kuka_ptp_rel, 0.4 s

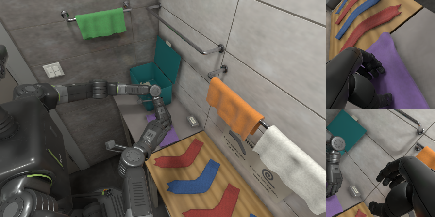R joints 103 59 -105 137 -160 40 -100, 426 -71 1145, 45 35 -82, 65 51 57, 41, tips 14 19 124, 21 75 126, 4 75 126, -13 76 122, -28 77 109. L joints 59 27 -63 55 97 -72 -75, 543 150 867, 0 0 -100, 0 100 0, 40, tips 14 -19 124, 21 -74 125, 4 -75 125, -13 -75 122, -28 -77 109. Torso joints 370. Base. Camera 250 -476 1755, 30 61 -73, 90 -44 0

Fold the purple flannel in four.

R: PTP_REL {A1 -0.02, A2 -0.32, A3 0.08, A4 0.00, A5 -0.04, A6 0.30, A7 0.18}
R: GRIP(41.0)
L: PTP_REL {A1 -0.07, A2 -0.02, A3 0.08, A4 -0.28, A5 0.02, A6 -0.04, A7 -0.30}
L: GRIP(40.1)
